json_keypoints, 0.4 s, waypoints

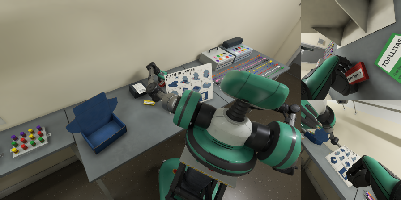R 426 -142 974, -2 67 -74, -1 74 67, 0, tips 14 44 123, 22 52 126, 4 50 125, -12 51 121, -27 53 109. L 550 523 815, 39 4 -92, -13 99 -1, 58, tips 15 -14 124, 20 -93 125, 4 -81 126, -13 -79 121, -27 -90 109. Base. Camera -498 146 1752, 62 30 -73, 46 -89 3
{"right": {"points": [427.4, -222.8, 1063.3, 425.7, -149.5, 967.7, 425.4, -134.7, 981.2], "thumb": [13.7, 43.5, 122.6], "index": [21.9, 51.6, 126.0], "middle": [3.7, 50.4, 125.4], "ring": [-12.1, 51.0, 121.3], "little": [-27.3, 52.8, 109.3]}, "left": {"points": [503.5, 518.3, 925.7, 545.3, 561.4, 814.8, 555.2, 484.4, 815.8], "thumb": [15.0, -14.4, 124.3], "index": [20.1, -92.7, 125.2], "middle": [3.8, -81.3, 125.5], "ring": [-12.6, -79.0, 121.4], "little": [-27.5, -90.0, 108.9]}, "base": [0.0, 0.0, 0.000]}

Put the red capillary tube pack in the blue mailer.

{"right": {"points": [428.1, -222.1, 1063.2, 426.2, -149.1, 967.4, 426.0, -134.0, 981.2], "thumb": [14.0, 44.4, 122.1], "index": [21.9, 49.7, 125.0], "middle": [4.1, 49.6, 125.0], "ring": [-12.1, 50.9, 121.3], "little": [-27.4, 52.7, 109.3]}, "left": {"points": [503.3, 518.9, 942.6, 546.1, 550.5, 832.0, 552.8, 499.2, 832.0], "thumb": [15.4, -27.5, 122.1], "index": [21.1, -80.2, 125.2], "middle": [4.6, -70.9, 123.5], "ring": [-12.6, -78.1, 121.4], "little": [-27.4, -87.8, 109.9]}, "base": [0.1, -0.1, 0.000]}
